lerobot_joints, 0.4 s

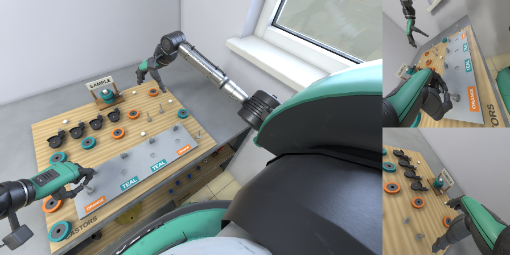R joints 41 34 -25 88 51 -72 -10, 592 -215 138, 0 1 -100, 86 50 1, 96, tips 15 -12 123, 21 106 124, 4 106 125, -13 107 122, -28 104 102. L joints 33 67 -57 123 73 -41 -20, 370 130 66, 3 -8 -100, -43 90 -8, 0, tips 18 -35 106, 19 -53 108, 6 -44 67, -10 -41 59, -21 -40 54. Torso joints 289. Base. Camera 95 -44 554, 45 -36 -81, -58 -82 5
{"right_j1.pos": 41.4, "right_j2.pos": 33.9, "right_j3.pos": -25.4, "right_j4.pos": 87.5, "right_j5.pos": 50.7, "right_j6.pos": -71.9, "right_j7.pos": -9.7, "right_grip.pos": 100, "right_thumb_x.pos": 15.0, "right_thumb_y.pos": -12.1, "right_thumb_z.pos": 123.1, "right_index_x.pos": 21.1, "right_index_y.pos": 105.7, "right_index_z.pos": 124.2, "right_middle_x.pos": 4.0, "right_middle_y.pos": 106.4, "right_middle_z.pos": 125.3, "right_ring_x.pos": -12.5, "right_ring_y.pos": 106.7, "right_ring_z.pos": 121.6, "right_little_x.pos": -28.2, "right_little_y.pos": 104.4, "right_little_z.pos": 102.2, "left_j1.pos": 33.4, "left_j2.pos": 67.3, "left_j3.pos": -56.6, "left_j4.pos": 122.8, "left_j5.pos": 73.3, "left_j6.pos": -40.8, "left_j7.pos": -20.5, "left_grip.pos": 0, "left_thumb_x.pos": 18.0, "left_thumb_y.pos": -34.6, "left_thumb_z.pos": 106.2, "left_index_x.pos": 18.9, "left_index_y.pos": -53.3, "left_index_z.pos": 107.6, "left_middle_x.pos": 6.5, "left_middle_y.pos": -44.0, "left_middle_z.pos": 66.6, "left_ring_x.pos": -9.7, "left_ring_y.pos": -41.5, "left_ring_z.pos": 59.5, "left_little_x.pos": -21.2, "left_little_y.pos": -40.3, "left_little_z.pos": 53.8, "t1.pos": 289.5, "forward.pos": 0.0, "left.pos": 0.0, "turn_left.pos": 0.0}

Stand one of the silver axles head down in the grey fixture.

{"right_j1.pos": 41.5, "right_j2.pos": 33.9, "right_j3.pos": -25.4, "right_j4.pos": 87.5, "right_j5.pos": 50.7, "right_j6.pos": -71.9, "right_j7.pos": -9.7, "right_grip.pos": 100, "right_thumb_x.pos": 14.9, "right_thumb_y.pos": -12.0, "right_thumb_z.pos": 123.1, "right_index_x.pos": 21.1, "right_index_y.pos": 105.6, "right_index_z.pos": 124.3, "right_middle_x.pos": 3.9, "right_middle_y.pos": 106.3, "right_middle_z.pos": 125.3, "right_ring_x.pos": -12.6, "right_ring_y.pos": 106.7, "right_ring_z.pos": 121.6, "right_little_x.pos": -28.2, "right_little_y.pos": 104.3, "right_little_z.pos": 102.2, "left_j1.pos": 32.9, "left_j2.pos": 66.6, "left_j3.pos": -57.1, "left_j4.pos": 121.8, "left_j5.pos": 72.8, "left_j6.pos": -40.1, "left_j7.pos": -21.1, "left_grip.pos": 0, "left_thumb_x.pos": 18.0, "left_thumb_y.pos": -38.6, "left_thumb_z.pos": 105.2, "left_index_x.pos": 19.5, "left_index_y.pos": -49.9, "left_index_z.pos": 105.6, "left_middle_x.pos": 6.4, "left_middle_y.pos": -44.2, "left_middle_z.pos": 66.2, "left_ring_x.pos": -9.9, "left_ring_y.pos": -42.0, "left_ring_z.pos": 58.9, "left_little_x.pos": -20.9, "left_little_y.pos": -41.0, "left_little_z.pos": 53.1, "t1.pos": 289.3, "forward.pos": -0.1, "left.pos": 0.1, "turn_left.pos": 0.0}
